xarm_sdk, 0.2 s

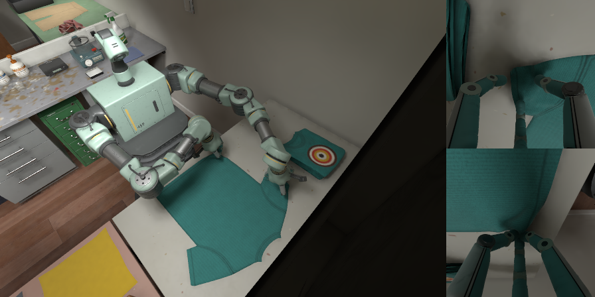R 361 170 35, 0 32 -95, -87 47 16, 0, tips 0 -11 146, 3 3 148, -6 1 149. L 675 240 35, 5 25 -97, 76 -64 -12, 54, tips 0 35 147, 30 -18 147, -30 -17 146. Base. Camera 896 -237 901, -48 39 -78, 69 72 -6
right.set_servo_cartesian([361.3, 170.3, 34.9, 170.4, 16.4, -121.4])
right.set_gripper_position(0)
right.move_thumb(0.0, -11.5, 146.3)
right.move_index(3.5, 3.3, 148.4)
right.move_middle(-5.6, 0.8, 148.7)
left.set_servo_cartesian([675.3, 239.8, 35.4, -172.8, -12.9, 48.3])
left.set_gripper_position(322)
left.move_thumb(0.0, 35.1, 146.7)
left.move_index(30.3, -17.7, 146.6)
left.move_middle(-29.9, -17.4, 146.4)
base.move(0.0, 0.0, 0.0)

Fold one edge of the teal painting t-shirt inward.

right.set_servo_cartesian([361.3, 170.2, 34.8, 170.4, 16.4, -121.4])
right.set_gripper_position(304)
right.move_thumb(0.0, 18.5, 124.6)
right.move_index(-35.6, -20.4, 106.0)
right.move_middle(35.8, -20.6, 105.4)
left.set_servo_cartesian([679.8, 240.1, 39.8, -172.9, -13.3, 39.3])
left.set_gripper_position(325)
left.move_thumb(0.0, 35.5, 146.6)
left.move_index(30.4, -17.9, 146.5)
left.move_middle(-30.0, -17.6, 146.2)
